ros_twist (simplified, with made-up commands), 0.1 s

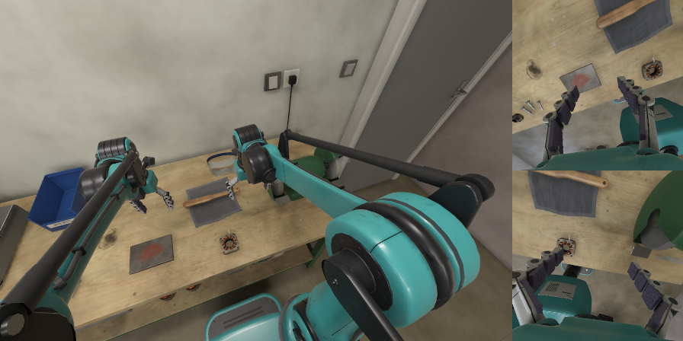R 455 -147 220, 0 0 -100, 0 -100 0, 116. L 492 170 235, 0 0 -100, -18 -98 0, 76. Camera 47 -25 837, 62 -22 -76, -33 -94 0

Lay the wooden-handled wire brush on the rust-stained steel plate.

right_twist: {linear: {x: 0.004, y: -0.001, z: -0.002}, angular: {x: 0.00, y: 0.00, z: 0.00}}
right_gripper: {position: 0.116}
left_twist: {linear: {x: 0.108, y: -0.121, z: -0.097}, angular: {x: 0.01, y: 0.01, z: -1.10}}
left_gripper: {position: 0.066}
